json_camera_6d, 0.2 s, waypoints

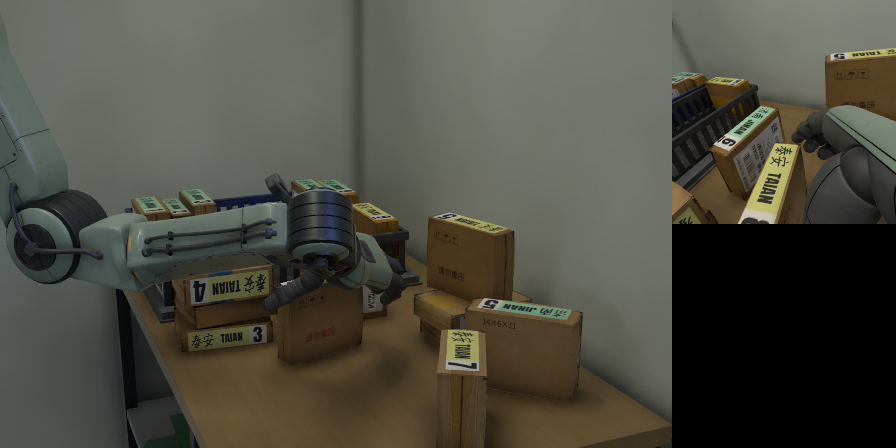R -17 94 1246, -40 55 73, 81 -16 56, 115, tips 19 -29 138, 27 142 139, 5 142 139, -16 142 135. Base. Camera 521, -1 -96 -27
{"arm": {"position": [-0.017, 0.094, 1.246], "rotation": [-0.427, -0.819, 0.384, 0.811, -0.159, 0.564], "gripper": 0.115, "thumb": [0.019, -0.029, 0.138], "index": [0.027, 0.142, 0.139], "middle": [0.005, 0.142, 0.139], "ring": [-0.016, 0.142, 0.135]}, "base": [0.000, 0.000, 0.000]}

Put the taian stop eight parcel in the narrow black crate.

{"arm": {"position": [-0.020, 0.089, 1.248], "rotation": [-0.512, -0.672, 0.536, 0.807, -0.162, 0.567], "gripper": 0.115, "thumb": [0.020, -0.029, 0.137], "index": [0.028, 0.141, 0.138], "middle": [0.005, 0.141, 0.140], "ring": [-0.016, 0.143, 0.135]}, "base": [0.000, 0.000, 0.000]}
